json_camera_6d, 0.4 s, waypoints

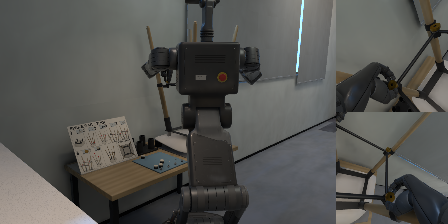R 347 -225 2107, 4 98 20, -30 -18 94, 23, tips 15 29 124, 24 66 125, 7 68 125, -10 41 65, -21 39 59. L 4 -226 2117, -3 98 20, 40 20 -90, 23, tips 16 -30 124, 23 -67 125, 6 -68 125, -10 -41 65, -21 -39 59. Base. Camera 1266, 0 -98 -21
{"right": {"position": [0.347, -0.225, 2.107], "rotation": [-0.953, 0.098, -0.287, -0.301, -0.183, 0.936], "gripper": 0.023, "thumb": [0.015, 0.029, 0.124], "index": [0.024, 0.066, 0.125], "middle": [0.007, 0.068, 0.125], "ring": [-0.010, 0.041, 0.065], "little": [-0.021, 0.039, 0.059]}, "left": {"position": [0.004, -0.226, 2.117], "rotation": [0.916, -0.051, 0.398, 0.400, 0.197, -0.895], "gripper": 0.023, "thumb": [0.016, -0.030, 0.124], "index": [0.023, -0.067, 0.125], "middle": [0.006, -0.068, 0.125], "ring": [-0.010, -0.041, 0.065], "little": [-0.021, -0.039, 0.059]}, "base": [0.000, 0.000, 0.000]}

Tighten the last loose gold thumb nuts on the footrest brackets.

{"right": {"position": [0.345, -0.226, 2.107], "rotation": [-0.855, -0.073, 0.514, 0.518, -0.195, 0.833], "gripper": 0.006, "thumb": [0.017, 0.042, 0.121], "index": [0.023, 0.059, 0.123], "middle": [0.006, 0.060, 0.123], "ring": [-0.010, 0.040, 0.061], "little": [-0.020, 0.039, 0.055]}, "left": {"position": [0.002, -0.226, 2.117], "rotation": [0.903, 0.118, -0.413, -0.428, 0.171, -0.887], "gripper": 0.005, "thumb": [0.017, -0.048, 0.118], "index": [0.022, -0.060, 0.123], "middle": [0.006, -0.060, 0.122], "ring": [-0.010, -0.041, 0.061], "little": [-0.020, -0.039, 0.055]}, "base": [0.000, 0.000, 0.000]}
